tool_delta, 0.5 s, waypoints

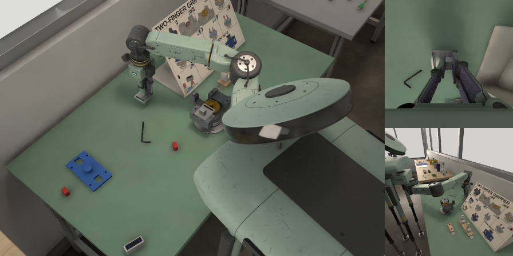R -177 1106 1005, -1 100 1, 56 0 83, 13. Base. Camera 1173, 0 80 60, 100 0 0

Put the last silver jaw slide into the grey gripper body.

R352562414500499505487 B500500500
